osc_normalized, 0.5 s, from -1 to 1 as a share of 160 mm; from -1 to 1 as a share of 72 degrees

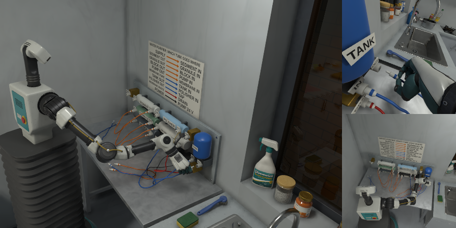R 455 -711 943, 39 -10 -91, -24 -97 0, 0, tips 17 36 107, 19 52 108, 7 45 63, -10 43 56, -22 42 51. Base. Camera -665 -1534 1970, 68 59 -44, 67 -74 5

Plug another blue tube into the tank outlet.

[0.007, -0.001, -0.004, 0.000, 0.000, 0.000, 1.00, -0.003, -0.016, 0.009, -0.003, 0.013, 0.009, 0.000, 0.000, 0.000, 0.000, 0.000, 0.000, 0.000, 0.000, 0.000, 0.000, 0.000, 0.000]
